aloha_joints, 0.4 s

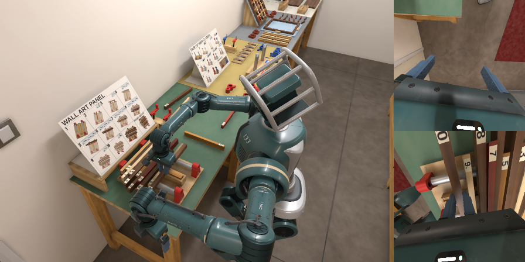R joints 92 -7 -88 67 -89 92 -1, 456 110 128, 0 0 -100, 97 -25 0, 17. L joints -2 118 3 104 117 -84 78, 370 449 229, 0 -1 -100, -90 43 0, 110. Torso joints 321. Base. Camera 143 794 1059, 17 -71 -68, -97 -24 1
[-0.034, 2.054, 0.046, 1.816, 2.048, -1.464, 1.368, 1.00, 1.599, -0.116, -1.541, 1.178, -1.553, 1.608, -0.024, 0.16, 0.321, 0.000, 0.000, 0.000]

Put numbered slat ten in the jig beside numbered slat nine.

[-0.033, 2.054, 0.046, 1.816, 2.048, -1.464, 1.368, 1.00, 1.596, -0.121, -1.543, 1.169, -1.557, 1.603, -0.023, 0.00, 0.321, 0.000, 0.000, 0.000]
